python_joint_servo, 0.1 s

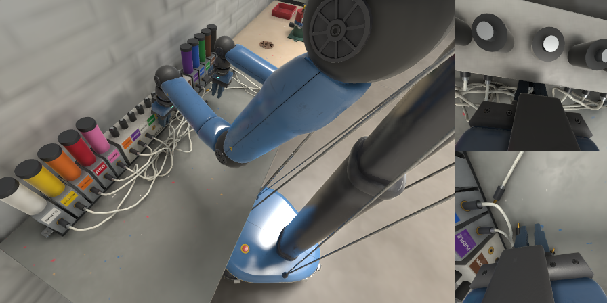R joints 0 3 103 -2 -97 86, 484 -221 904, 15 -3 -99, -99 -7 -14, 17. L joints -22 17 83 -7 -85 24, 571 42 907, 28 1 -96, 3 -100 0, 14. Torso joints 775. Base. Camera 98 460 1507, 25 -55 -80, -88 -47 5
right.servo_j([-0.002, 0.045, 1.791, -0.030, -1.689, 1.498])
right.gripper.move(0.017)
left.servo_j([-0.391, 0.298, 1.448, -0.119, -1.481, 0.415])
left.gripper.move(0.014)
torso.move(0.775)
base.move(0.000, 0.000, 0.000)

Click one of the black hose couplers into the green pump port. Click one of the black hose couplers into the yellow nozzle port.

right.servo_j([-0.003, 0.042, 1.797, -0.030, -1.690, 1.499])
left.servo_j([-0.391, 0.291, 1.459, -0.113, -1.492, 0.416])
left.gripper.move(0.029)
